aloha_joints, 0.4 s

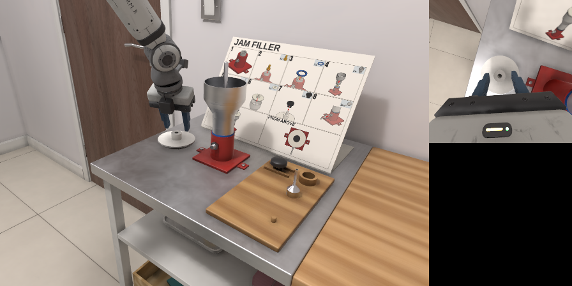R joints -34 44 100 27 20 129, 557 379 905, 17 31 -94, 87 -49 0, 48. Torso joints 555. Camera 455 -395 1241, 24 86 -45, 97 -25 3
[-0.595, 0.762, 1.739, 0.471, 0.354, 2.257, 0.44, 0.555]

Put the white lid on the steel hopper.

[-0.598, 0.803, 1.744, 0.540, 0.316, 2.180, 0.44, 0.555]
